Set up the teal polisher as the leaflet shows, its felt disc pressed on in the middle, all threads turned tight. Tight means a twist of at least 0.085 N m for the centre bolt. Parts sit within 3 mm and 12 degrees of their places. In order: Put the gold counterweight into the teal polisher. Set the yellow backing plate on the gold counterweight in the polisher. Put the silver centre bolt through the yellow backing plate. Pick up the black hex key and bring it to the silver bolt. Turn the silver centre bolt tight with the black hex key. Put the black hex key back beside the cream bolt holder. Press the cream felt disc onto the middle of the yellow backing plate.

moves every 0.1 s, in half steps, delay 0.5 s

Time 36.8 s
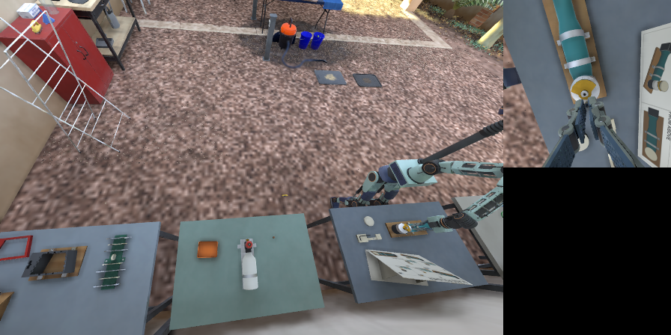C562 R818776293500600500510500401008e870660347

hold
hold
hold
hold
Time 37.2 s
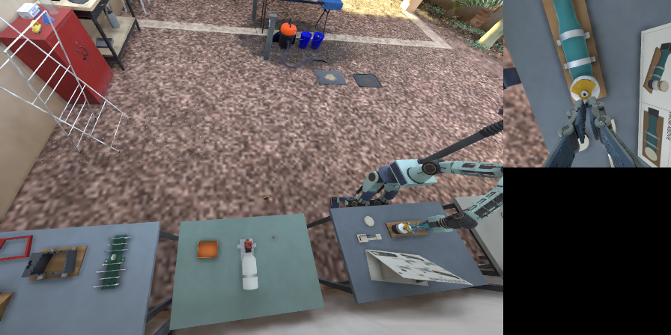C562 R818776293500600500510500401008e870660347

hold
hold
hold
hold
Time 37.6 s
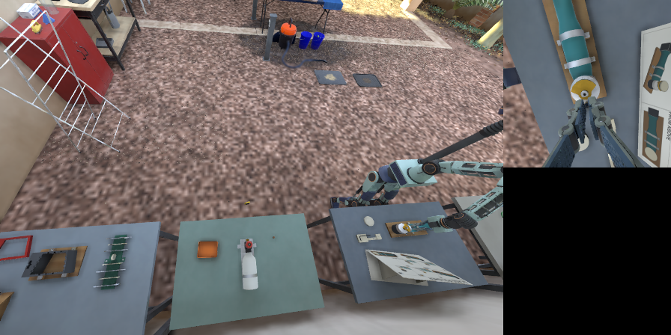C562 R818776293500600500510500401008e870660347

hold
hold
hold
hold
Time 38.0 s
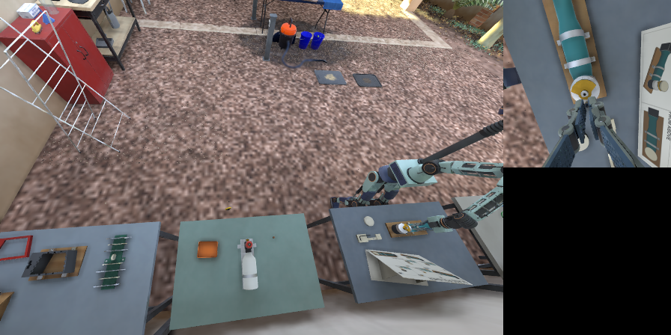C562 R818776293500600500510500401008e870660347

hold
hold
hold
hold
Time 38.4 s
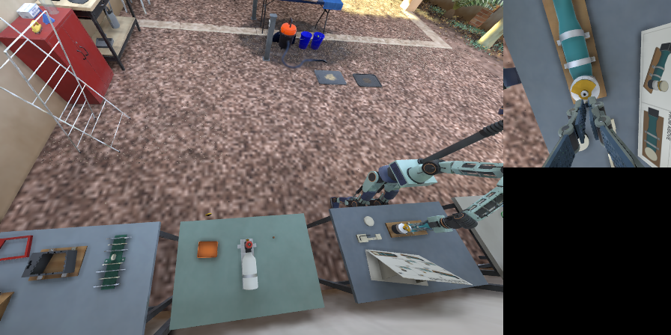C562 R818776293500600500510500401008e870660347

hold
hold
hold
hold
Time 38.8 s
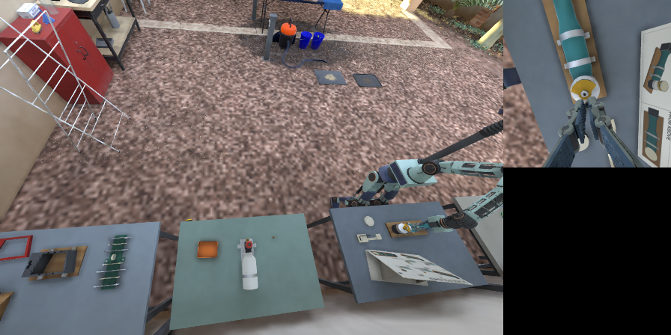C562 R818776293500600500510500401008e870660347

hold
hold
hold
hold
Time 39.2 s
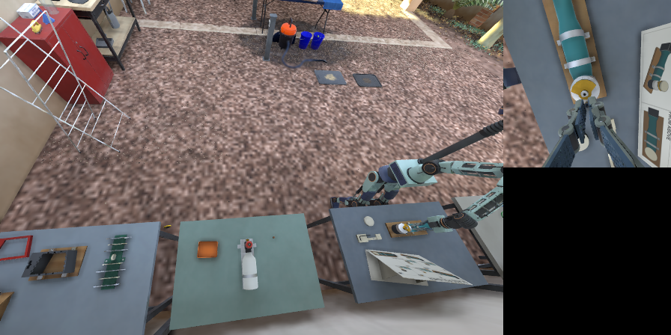C562 R818776293500600500510500401008e870660347

hold
hold
hold
hold
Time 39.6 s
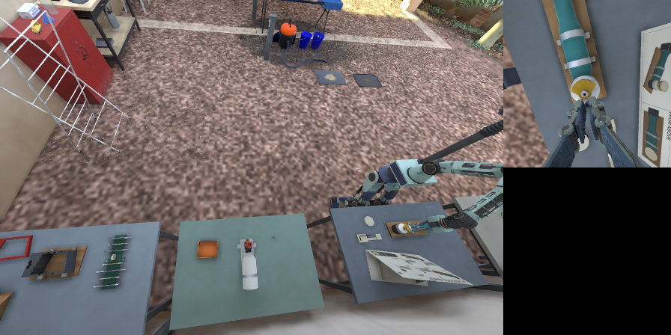C562 R818776293500600500510500401008e870660347

hold
hold
hold
hold
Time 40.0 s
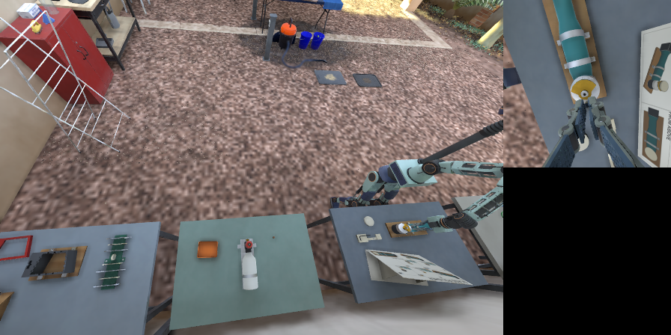C562 R818776293500600500510500401008e870660347

hold
hold
hold
hold
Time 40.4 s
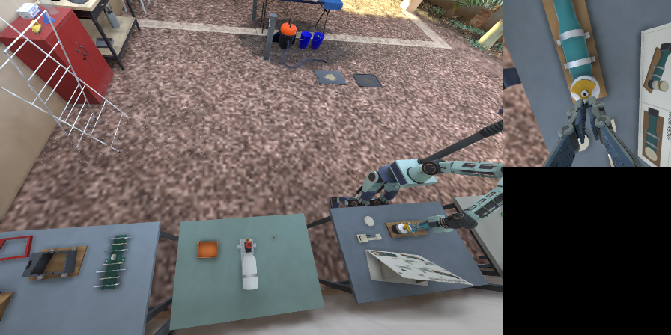C562 R818776293500600500510500401008e870660347

hold
hold
hold
hold
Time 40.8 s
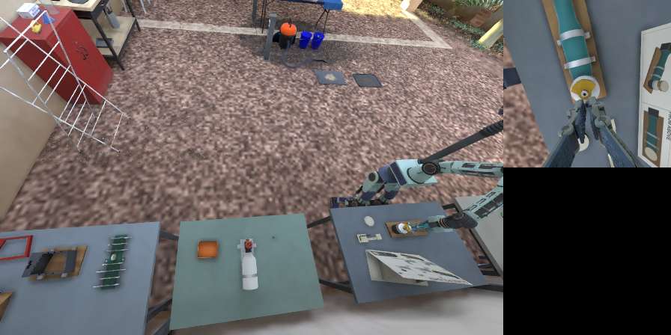C562 R818776293500600500510500401008e870660347

hold
hold
hold
R487484497500504500500
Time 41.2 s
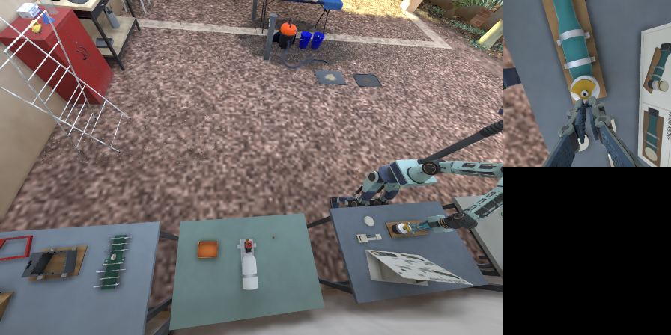C562 R818776293500600500510500401008e870660347

R470474493500508500500
R445506483500518500500
R425550474500528500500
R414572471500532500500
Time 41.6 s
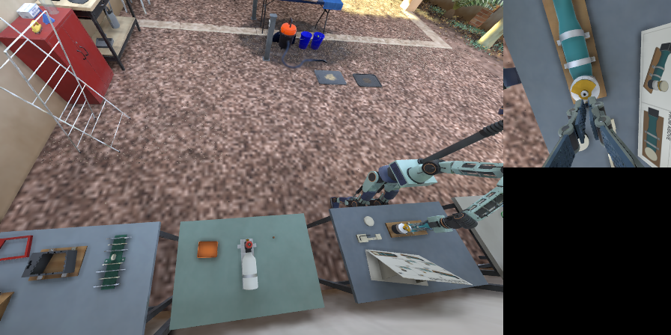C562 R818776293500600500510500401008e870660347

R413572473498534501500
R413572473498536501500
R415574473498536501500
R428574475498530501500
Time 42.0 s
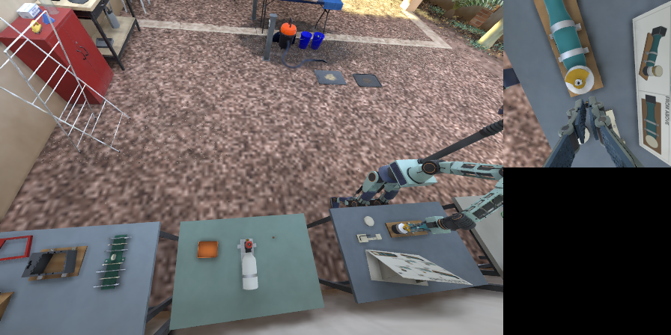C562 R810776291500600500500500400008e868662344

R445572483497524504500
R468564489497516504500
R488552495498510501500e490536480
R497528499
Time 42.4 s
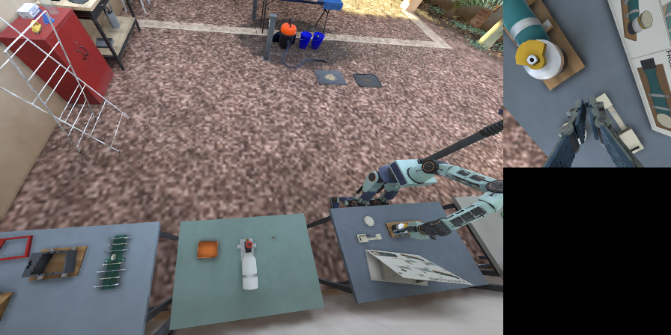C562 R791792284501600501474501403008e856677327

R500508500
hold
hold
R501506497
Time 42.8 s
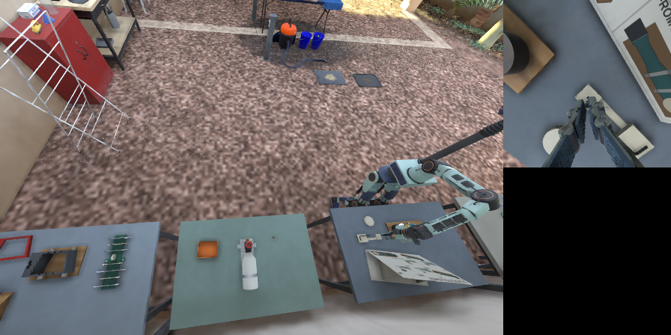C562 R781807281500600501459501409008e846691319

R499510498
R500510500
R500506500
R500504500
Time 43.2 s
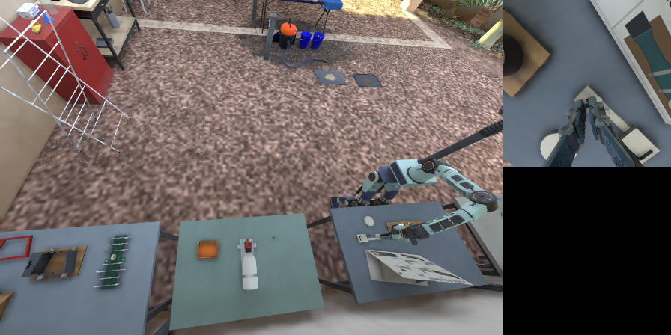C562 R780809281500600500458500409008e846694318

R500504500
R500504500
hold
hold
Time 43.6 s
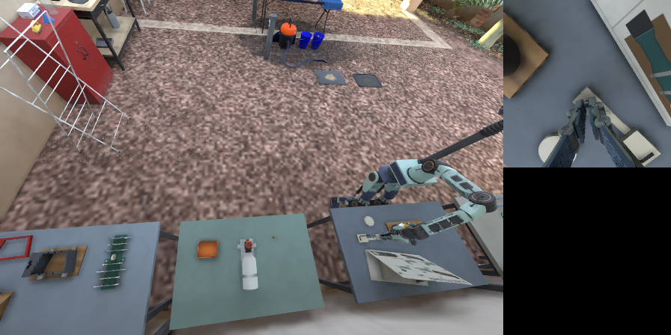C562 R780811281500600500458500409008e846695317

hold
R500502500
R500504500
R500504500
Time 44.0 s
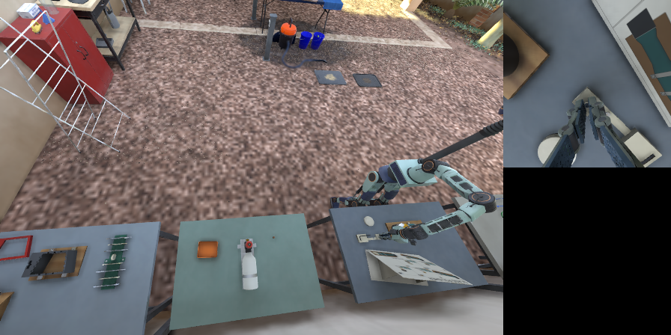C562 R780812281500600500458500409008e845695317

R500504500500500500505
hold
R500500500
hold
R500500500500500500509
hold
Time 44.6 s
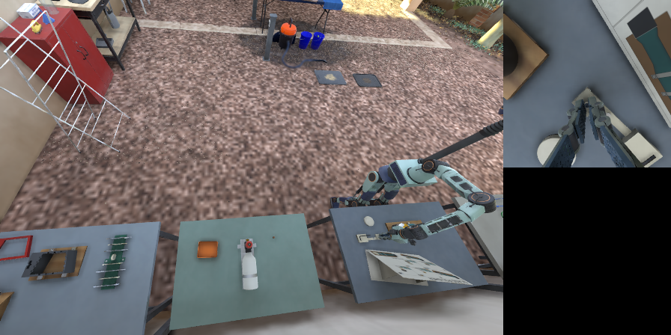C562 R780813281500600500458500409008e845696317

R500500500
hold
hold
hold
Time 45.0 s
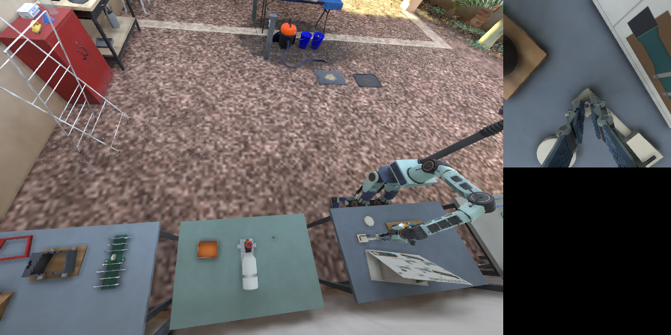C562 R780813281500600500458500409013e845696317

R500496500500500500503
R500486500
R501460502
R498430505500500500540
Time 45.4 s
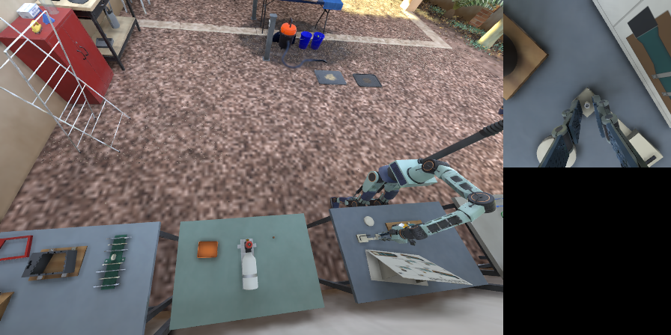C562 R780813281500600500458500409022e845696317

R493404521500498500540
R490396543500498500540
R486400567500496500540
R481412585500496500540
R479426593502496499540
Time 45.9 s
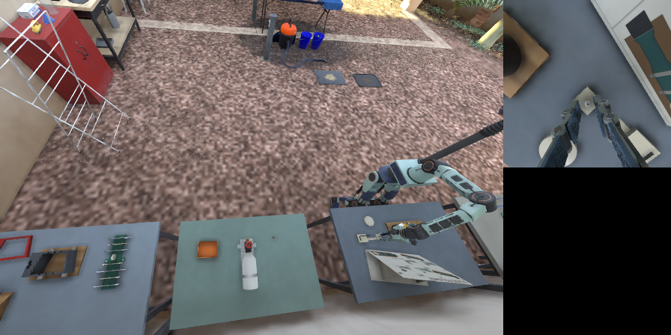C562 R781809281500600500458500409025e846693318

R476432596502496499540
R475432599502494499540e500456554
R475432604502494499500
R476434601502494499500
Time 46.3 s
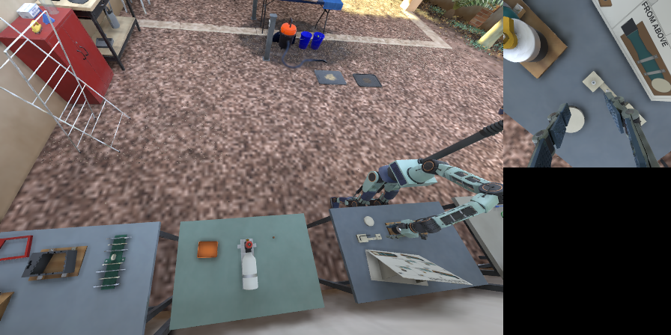C562 R778788290499600499460499408070e849679327

R475434599502496499500
R476432601502496499500
R476434601502494499500
R476434601502494499500
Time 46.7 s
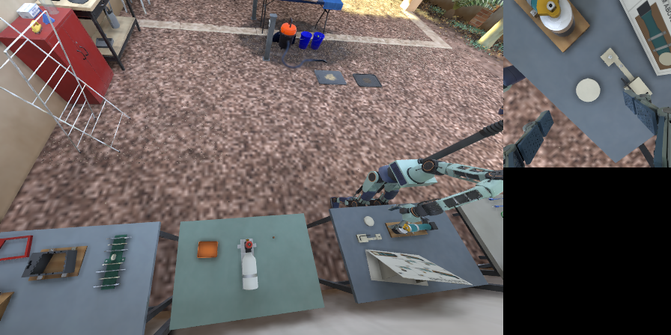C562 R773772311499600499463499407126e849667340

R474434602502494499500
R476434601
R477434598502496499500
R475434599502494499500
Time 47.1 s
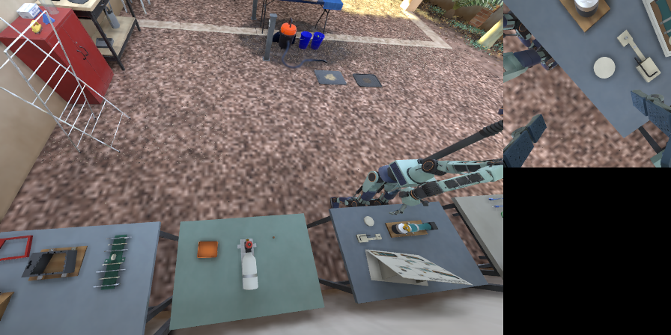C562 R768757333500600499467499406138e848658354

R474434602
R476434601500496500500
R476434601500496500500e475502512
R477440598502496499500
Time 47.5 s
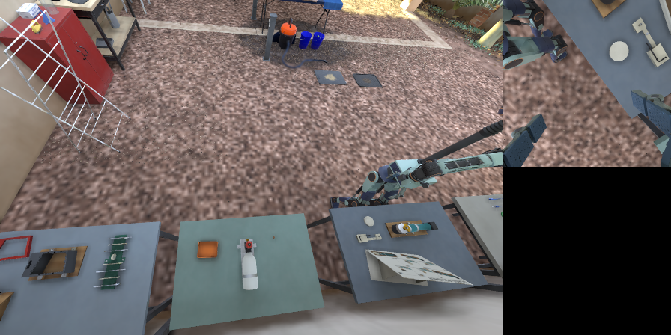C562 R762743355500600499471499404138e847653366

R477452585502496499500
R483478564
R489500546
R494508521
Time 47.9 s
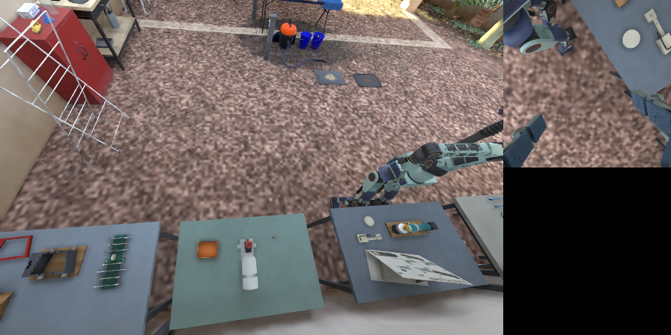C562 R757728377500600499474499403138e844652373

R497504504
hold
hold
R513514527500500496500
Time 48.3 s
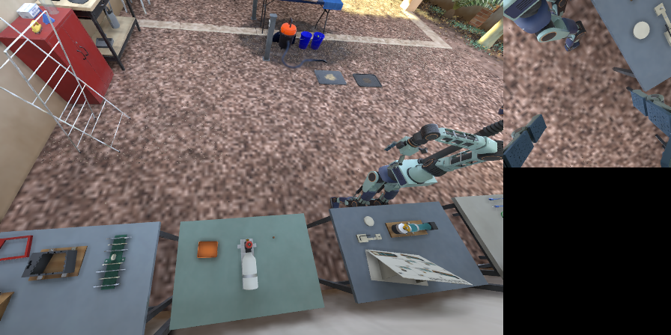C562 R752718396500600499477499403138e837653375

R526530558497500490500
R537546584495500485500
R544554594494500478500
R545556596495500476500
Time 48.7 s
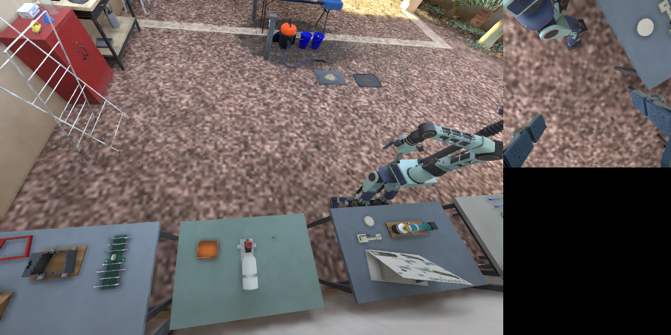C562 R751719399500600500477500403138e836654375

R546558602494500474500
R546556602493500472500
R547556600495500471500
R546556598495500471500
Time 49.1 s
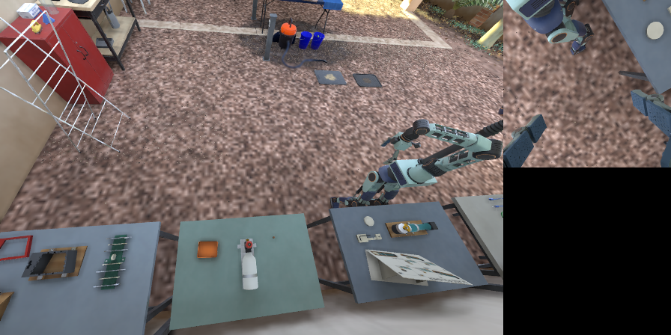C562 R756725410507600498477500403138e833654377

R546556598495500471500e421562552
R548558601495500471500e424570562
R545556601496500473500e434572570
R546554598494500474500
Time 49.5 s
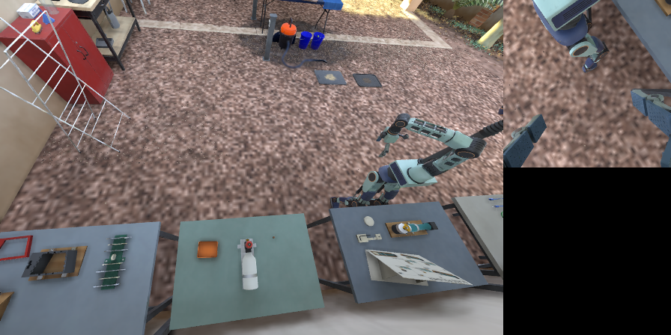C562 R766737431526596493477499403138e817661383

R546556598495500476500
R542556595496500478500
R539548583498498483500
R531540567498498487500
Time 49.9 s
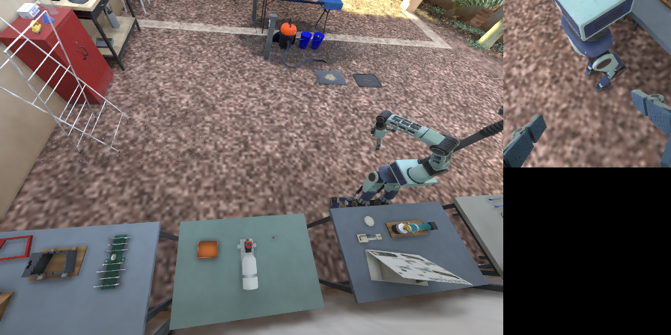C562 R776750453546588488477499403138e800674395

R521530548500500491500
R511516526
R504504507
hold
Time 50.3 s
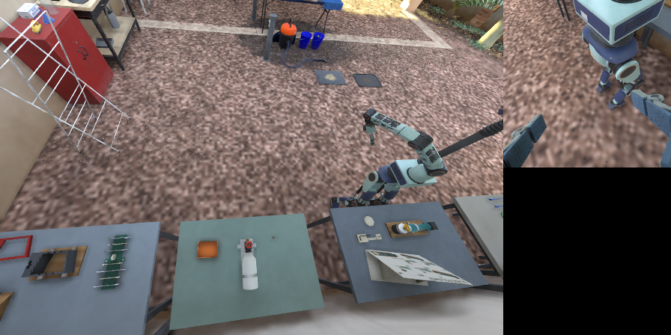C562 R785762475562577484476499403138e790691414

hold
hold
hold
R483470511498480496500
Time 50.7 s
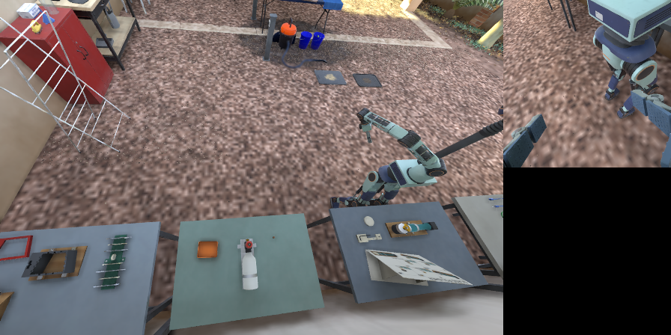C562 R790768486568572483476500403138e788700424

R465438524498456492500
R445416534501432488500
R436410542502416486500e491478431
R427412547505404482500
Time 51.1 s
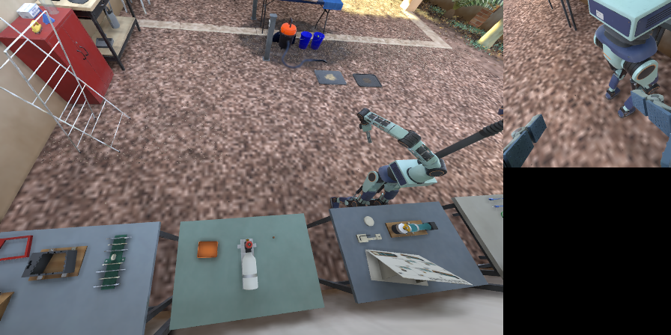C562 R790768486567572484477500403138e788700423

R423424551509402482500
R412438557512398483500
R408452558515400486500
R400462560517400489500
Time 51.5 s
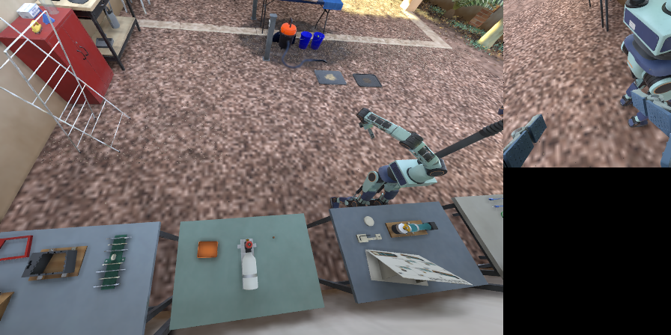C562 R782755491573568511514500401138e787698419

R397468562517400494500
R396474560517408498500
R402478555513418500500
R421486543510440502500
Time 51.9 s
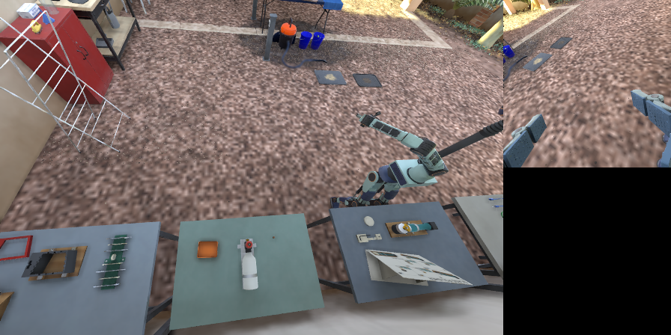C562 R764739502553556563577500436138e789689400

R444490532508458503500
R470496517504478503500
hold
hold
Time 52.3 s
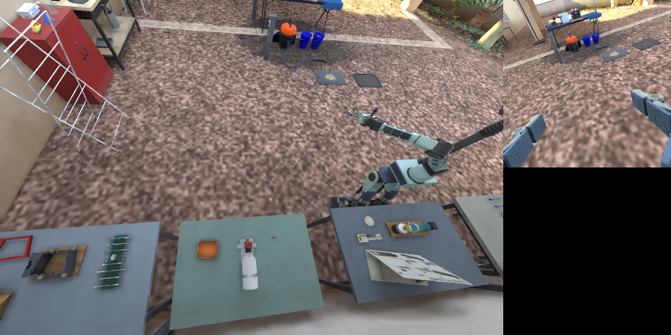C562 R742732515501545589600500499138e797678389

hold
hold
hold
B499500500
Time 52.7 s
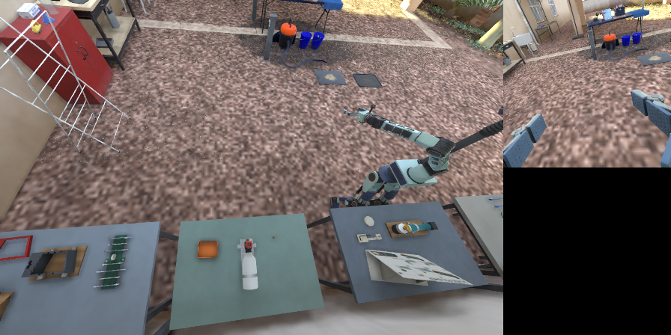C562 R732730520477541588597500525138e799675392

B494500500
B487500500
R499502503 B480500500
B474500500
B468500500
B462500500
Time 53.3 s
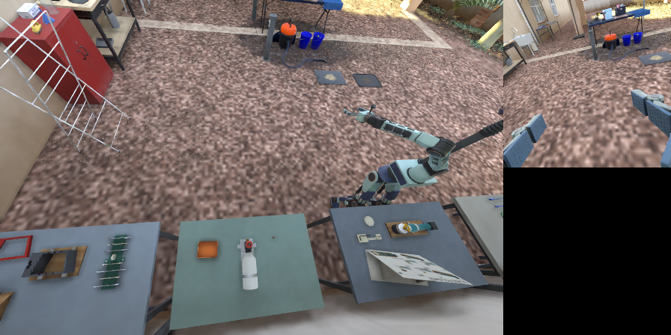C562 R732730520477541588597500525138e799675392

B457500500
B452500500
B447500500
B444500500
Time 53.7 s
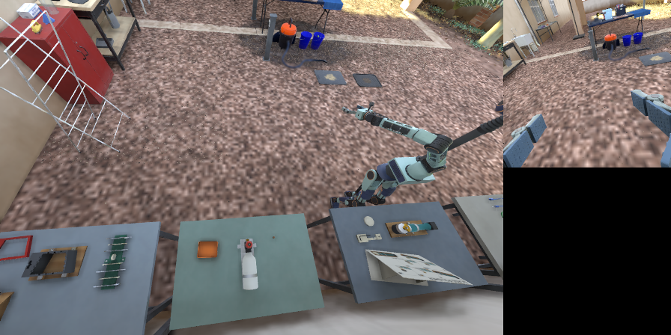C562 R731730528477541588597500525138e798676399

B439500500
B436500500
B433500500
B429500500
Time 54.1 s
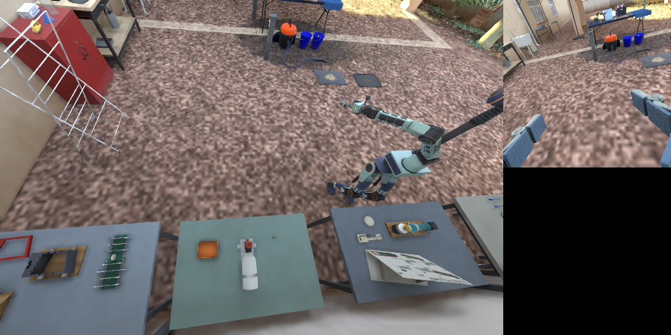C562 R729730546477541588597500525138e796676418

B429500500
B428500501
B426500501
B426500500
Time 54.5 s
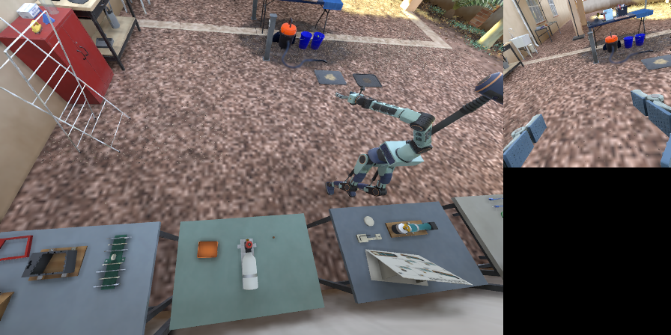C562 R726730572477541588597500525138e793675444

B429500500
B430500500
B432500500
B433500500
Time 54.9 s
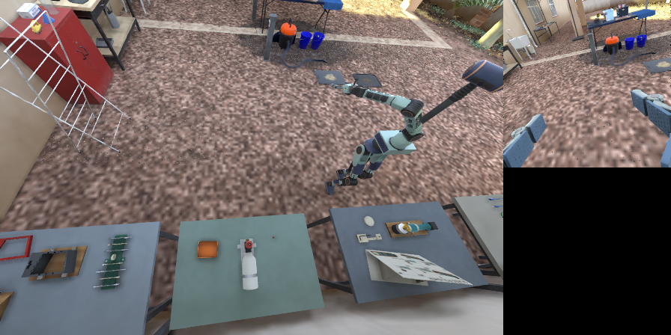C562 R723730603477541588597500525138e790675475

B437500500
B440500500
B445500500
B448500500
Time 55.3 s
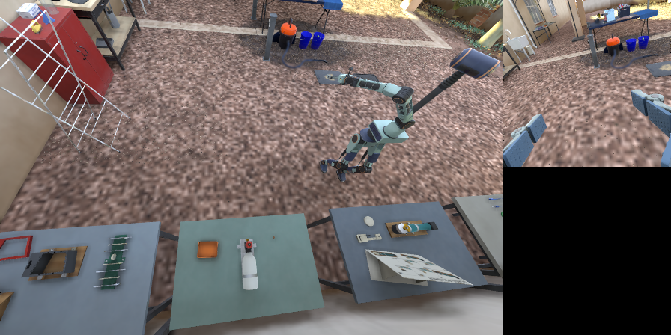C562 R719730634477541588597500525138e787675506

B453500500
B459500500
B465500500
B470500500
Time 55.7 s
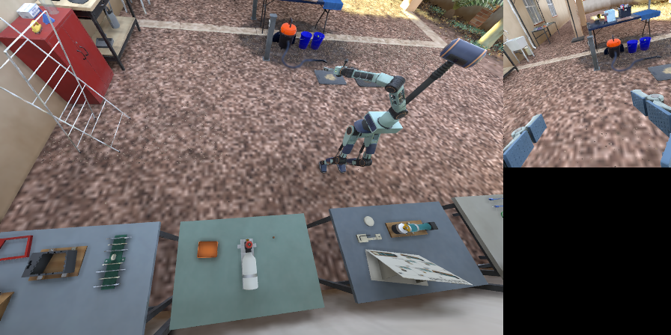C562 R716730662477541588597500525138e784675534

B476500500
B483500500
B489500500
hold
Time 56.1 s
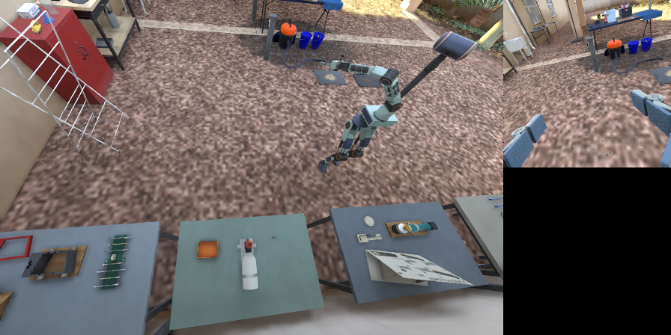C562 R714730683477541588597500525138e781675554

hold
hold
hold
hold
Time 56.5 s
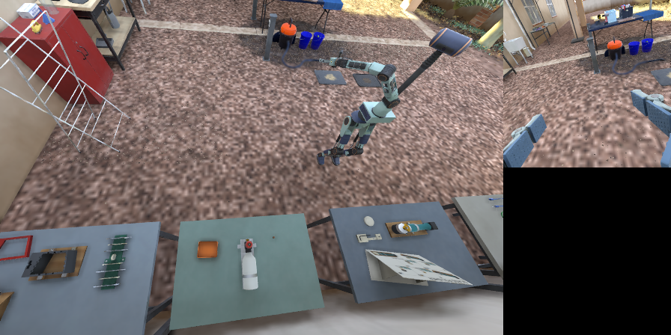C562 R713730694477541588597500525138e780675565

hold
hold
R518506469500508500500
R538514437500518500500
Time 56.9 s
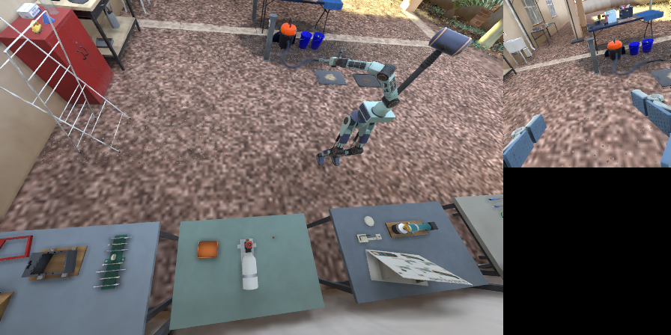C562 R713730694477541588597500525138e780675566

R550518411500526500500
R558524400499532498500
R562526396499536498500
R565526392500540500500
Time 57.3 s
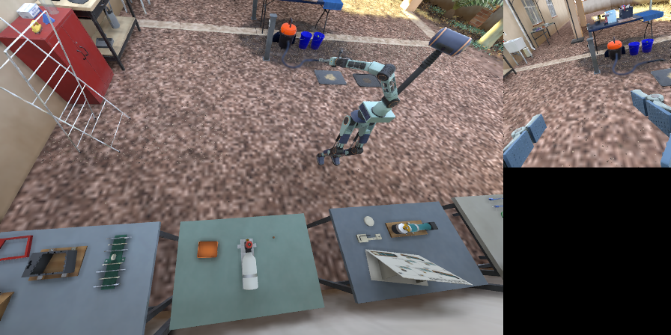C562 R714730694478541588597500525138e780676566

R567528391497542499500
R570530392497544499500
R569530395497546499500e502522454
R570530392497546499500
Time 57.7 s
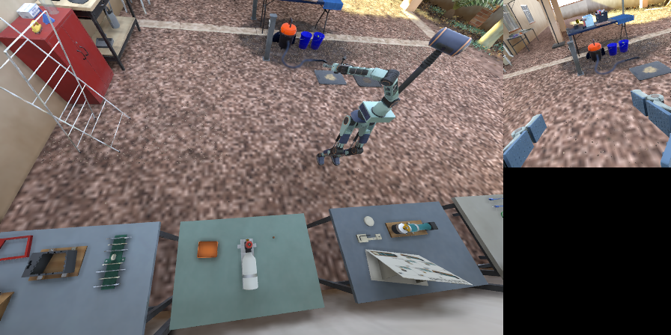C562 R725735675495542591600500505138e782676551

R571530394497548499500
R575530394497550499500
R575532399498550501500
R579532399498552501500
